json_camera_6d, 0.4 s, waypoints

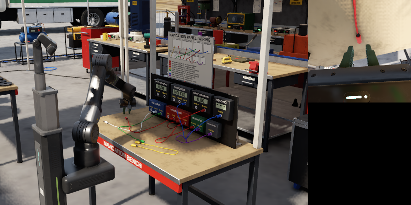R -196 68 2699, -12 69 72, -97 7 -24, 28. Base. Camera 878, 0 -96 -28
{"arm": {"position": [-0.196, 0.068, 2.699], "rotation": [0.216, 0.723, -0.656, -0.969, 0.074, -0.237], "gripper": 0.028}, "base": [0.000, 0.000, 0.000]}

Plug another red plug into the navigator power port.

{"arm": {"position": [-0.199, 0.107, 2.730], "rotation": [0.253, 0.711, -0.656, -0.956, 0.081, -0.281], "gripper": 0.028}, "base": [0.000, 0.000, 0.000]}
